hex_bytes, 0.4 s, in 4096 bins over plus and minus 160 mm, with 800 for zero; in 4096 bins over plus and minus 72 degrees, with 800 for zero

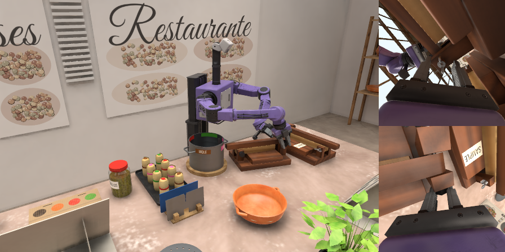R 527 639 1293, 37 93 7, 91 -38 20, 27. L 504 640 1412, 20 0 -98, 76 63 15, 52. Base. Camera 752, -1 37 93, 100 3 0

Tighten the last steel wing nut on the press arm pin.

800800800800800800FFF8027FC7F78017FD62D72D800800800
